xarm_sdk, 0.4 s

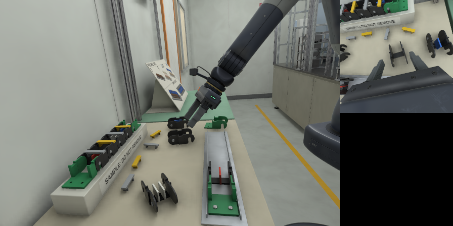R 523 -168 957, 65 -5 -75, -7 -100 0, 73. Base. Camera 641 442 1179, -8 -95 -30, -99 12 -11
arm.set_servo_cartesian([522.7, -168.2, 957.0, -179.7, -41.0, -4.4])
arm.set_gripper_position(560)
base.move(0.0, 0.0, 0.0)

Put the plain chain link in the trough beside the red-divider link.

arm.set_servo_cartesian([536.2, -169.6, 938.7, -180.3, -41.2, -3.5])
